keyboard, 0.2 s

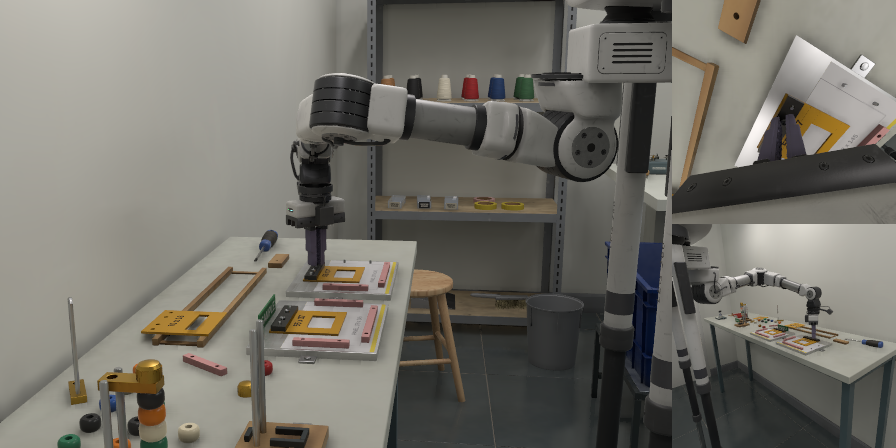R -43 385 1458, 0 100 0, 84 0 54, 8. Base. Camera 425, 0 21 98, 100 1 0

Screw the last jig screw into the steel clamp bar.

> e24 x8
